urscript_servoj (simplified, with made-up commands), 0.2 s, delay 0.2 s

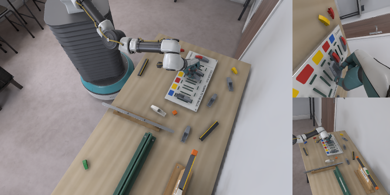R joints 45 55 54 76 -66 -95, 562 -655 55, 44 -37 -82, 65 76 1, 9, tips 15 29 124, 16 61 126, 7 44 63, -10 42 56, -22 41 51. Torso joints 241. Base. Camera 225 -1119 825, 6 45 -89, 98 -21 -4
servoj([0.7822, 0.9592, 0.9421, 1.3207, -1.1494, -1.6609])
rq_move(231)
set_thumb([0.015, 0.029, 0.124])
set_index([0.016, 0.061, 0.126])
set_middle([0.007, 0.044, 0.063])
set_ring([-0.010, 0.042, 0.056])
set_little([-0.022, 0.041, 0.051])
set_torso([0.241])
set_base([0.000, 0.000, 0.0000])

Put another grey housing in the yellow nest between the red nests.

servoj([0.8140, 0.9283, 0.8533, 1.3285, -1.1242, -1.7418])
rq_move(255)
set_thumb([0.017, 0.040, 0.121])
set_index([0.017, 0.050, 0.122])
set_middle([0.007, 0.045, 0.062])
set_ring([-0.010, 0.043, 0.056])
set_little([-0.022, 0.042, 0.051])
set_base([0.000, 0.000, 0.0002])
